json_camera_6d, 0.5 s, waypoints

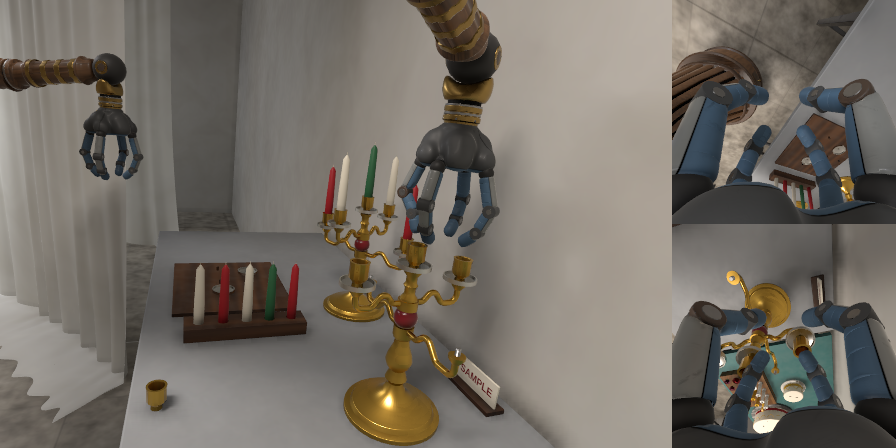R 180 11 711, -12 96 24, 78 24 -58, 67, tips 0 -44 179, 43 0 178, 1 43 178, -43 0 179. L -649 -151 1192, -11 97 24, -5 -24 97, 59, tips 0 40 179, 39 0 179, 0 -39 179, -39 0 179. Camera 468, 11 -97 -24
{"right": {"position": [0.180, 0.011, 0.711], "rotation": [0.616, -0.114, 0.779, 0.778, 0.242, -0.580], "gripper": 0.067, "thumb": [0.000, -0.044, 0.179], "index": [0.043, 0.000, 0.178], "middle": [0.001, 0.043, 0.178], "ring": [-0.043, 0.000, 0.179]}, "left": {"position": [-0.649, -0.151, 1.192], "rotation": [-0.993, -0.091, -0.074, -0.049, -0.244, 0.969], "gripper": 0.059, "thumb": [0.000, 0.040, 0.179], "index": [0.039, 0.000, 0.179], "middle": [0.000, -0.039, 0.179], "ring": [-0.039, 0.000, 0.179]}}

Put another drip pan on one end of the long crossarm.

{"right": {"position": [0.016, 0.029, 0.815], "rotation": [0.541, -0.138, 0.830, 0.833, 0.224, -0.506], "gripper": 0.068, "thumb": [0.000, -0.044, 0.179], "index": [0.044, -0.001, 0.178], "middle": [0.001, 0.043, 0.178], "ring": [-0.044, 0.000, 0.178]}, "left": {"position": [-0.649, -0.151, 1.192], "rotation": [-0.993, -0.090, -0.073, -0.049, -0.243, 0.969], "gripper": 0.059, "thumb": [0.000, 0.041, 0.179], "index": [0.039, 0.000, 0.179], "middle": [0.000, -0.039, 0.179], "ring": [-0.039, 0.000, 0.179]}}
